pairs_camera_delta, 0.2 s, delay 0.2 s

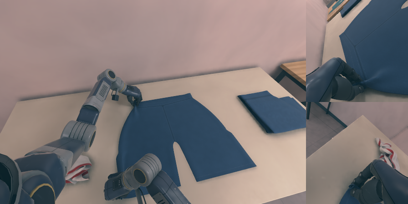R -126 355 541, 0 65 76, -98 16 -13, 0, tips 14 35 125, 21 50 126, 6 51 126, -13 47 122, -28 49 109. L -103 13 832, 0 64 76, -98 15 -13, 0, tips 16 -38 125, 22 -54 127, 4 -53 125, -12 -47 122, -27 -49 109. Base. Head 8 50. Camera 1464, 0 -64 -77

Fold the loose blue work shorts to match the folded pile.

R: position x=+12 y=-18 z=-18 rotation rx=-0.1 ry=+0.0 rz=+0.0 grip=-1 thumb thumb_x=+7 thumb_y=+43 thumb_z=-23 index index_x=-3 index_y=-24 index_z=-12 middle middle_x=-1 middle_y=-14 middle_z=-8 ring ring_x=+0 ring_y=+0 ring_z=-1 little little_x=+0 little_y=+0 little_z=+0 | L: position x=+3 y=-8 z=-8 rotation rx=+0.0 ry=-0.1 rz=+0.1 grip=-1 thumb thumb_x=+6 thumb_y=-44 thumb_z=-26 index index_x=-3 index_y=+26 index_z=-13 middle middle_x=+1 middle_y=+10 middle_z=-5 ring ring_x=+0 ring_y=+0 ring_z=+0 little little_x=+0 little_y=-1 little_z=+0 | base forward=+0 left=+0 turn_left=+0.0
